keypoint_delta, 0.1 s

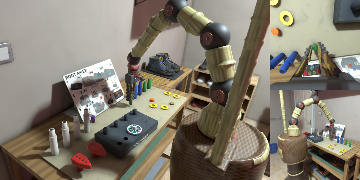R 13 669 1189, -2 100 -3, -62 -3 -78, 20. Camera 741, 3 45 89, 100 -6 0

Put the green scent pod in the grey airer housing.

R497469472494500491508501509
